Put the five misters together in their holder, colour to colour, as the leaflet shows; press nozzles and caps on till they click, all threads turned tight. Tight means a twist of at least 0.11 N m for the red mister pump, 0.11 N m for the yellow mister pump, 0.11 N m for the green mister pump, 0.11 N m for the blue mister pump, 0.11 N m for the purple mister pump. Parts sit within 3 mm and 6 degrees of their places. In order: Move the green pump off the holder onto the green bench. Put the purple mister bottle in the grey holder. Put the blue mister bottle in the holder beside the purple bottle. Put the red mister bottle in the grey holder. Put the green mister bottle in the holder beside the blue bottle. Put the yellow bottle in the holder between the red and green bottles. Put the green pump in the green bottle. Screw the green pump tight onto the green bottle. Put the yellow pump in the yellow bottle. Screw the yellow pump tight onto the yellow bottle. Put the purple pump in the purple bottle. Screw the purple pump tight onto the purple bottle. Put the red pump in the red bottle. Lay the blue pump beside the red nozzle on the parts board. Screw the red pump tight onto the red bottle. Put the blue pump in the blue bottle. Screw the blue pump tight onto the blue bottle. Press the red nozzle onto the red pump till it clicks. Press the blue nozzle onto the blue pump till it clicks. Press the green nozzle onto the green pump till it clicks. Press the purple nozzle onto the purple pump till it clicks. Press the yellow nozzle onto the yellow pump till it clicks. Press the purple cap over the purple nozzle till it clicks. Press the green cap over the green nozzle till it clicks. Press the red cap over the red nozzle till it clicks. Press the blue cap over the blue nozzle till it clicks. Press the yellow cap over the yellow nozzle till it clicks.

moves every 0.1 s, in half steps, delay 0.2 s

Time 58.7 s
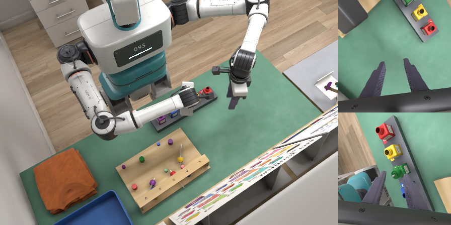C563 R510769403498589545516545412042e441717348 L556751389500600500496500600045e579690460

R497498503485400459500
R499498504486398464500
R499500504485396468500
R499502504485396470500
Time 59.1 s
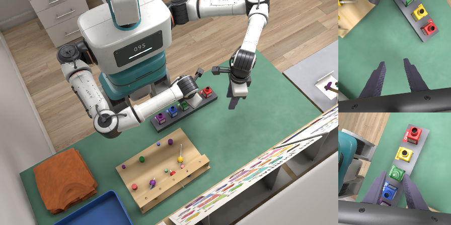C563 R510768404499595533584518450042e444716349 L556751389500600500496500600045e579690460

R500504502484396472500
R498504501485394476500
R500504502484392482500
R500506500483392484500
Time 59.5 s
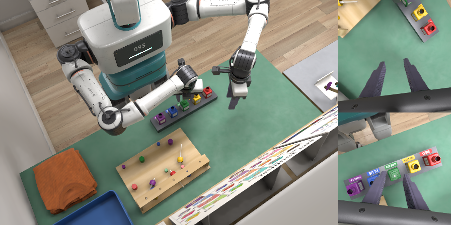C563 R510769404499598522599497516042e447714351 L556751389500600500496500600045e579690460

R500508502485394486500
R500508502486400491500
R500508500485408494500
R500508500488432497500
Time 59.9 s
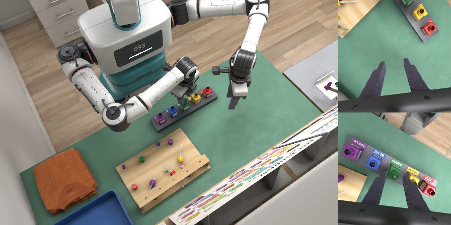C563 R510770405500600507545494589042e451712354 L556751389500600500496500600045e579690460

R502508500494460499500
R500506500498482500500
R500502500498494500500
hold
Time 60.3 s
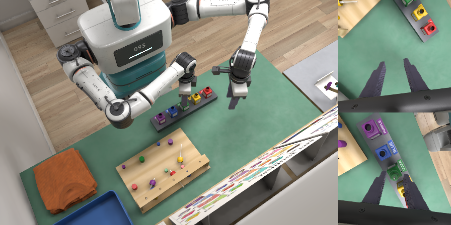C563 R510772405500600500502500600042e453711356 L556751389500600500496500600045e579690460

R500500500
R500502500502502500492
R500516500
R500528500
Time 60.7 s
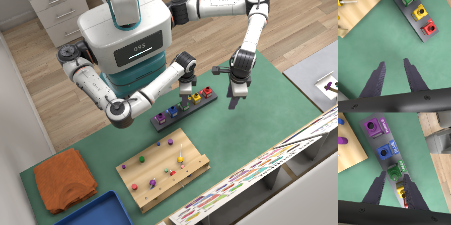C563 R510772405500600499501501600042e453711356 L556751389500600500496500600045e579690460

R500522500
hold
hold
R500500500500500500466
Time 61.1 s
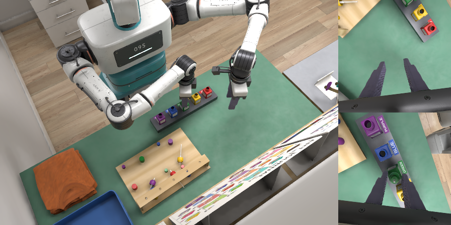C563 R510777405500600500501500600034e453713356 L556751389500600500496500600045e579690460

hold
hold
hold
R500500500500506500500
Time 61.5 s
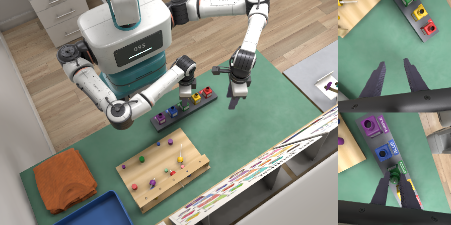C563 R510777405500600500501500600023e453713356 L556751389500600500496500600045e579690460

R500500500500542500500
R500500500500582500500
R500500498500600502500
R500500498500602502500
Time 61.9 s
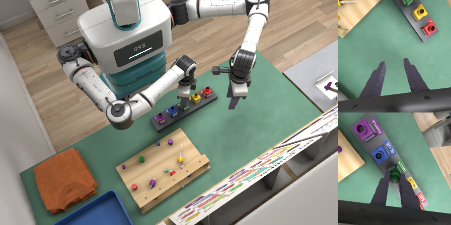C563 R510777405500600500533500594023e453713356 L556751389500600500496500600045e579690460

R500500498500602502500
R499500498498604500500
R498500500498604500500
R498500500500602502500
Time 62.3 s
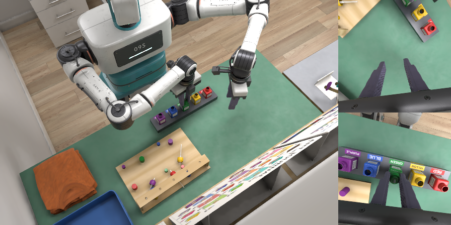C563 R510777405500600501591500542023e453714356 L556751389500600500496500600045e579690460

R500500498500602502500
R500502500500602502500e501508502
R498502500500602502500
R498500500500602502500
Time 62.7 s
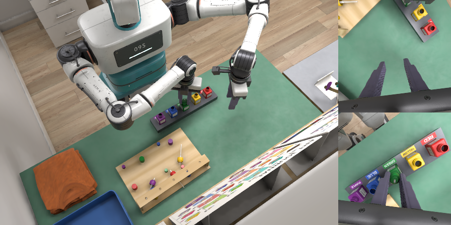C563 R510777405500600501594500466023e453715356 L556750389500600500496500600045e579689460

R498500500500602502500
R498500500498604501500
R498500500498604501500e500514502
R498500500500602500500
